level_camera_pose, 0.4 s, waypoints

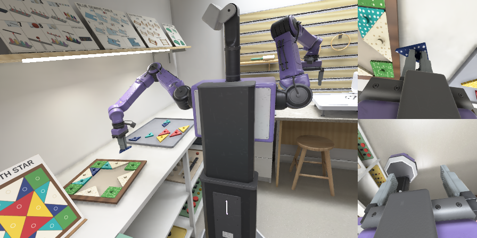R 709 241 1119, 0 100 0, 92 0 -40, 94. L -381 487 1052, 0 100 0, 31 0 95, 12. Base. Camera 564, -3 32 95, 99 11 0
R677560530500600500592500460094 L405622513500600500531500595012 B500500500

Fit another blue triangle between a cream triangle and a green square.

L387622469500600500550500586000
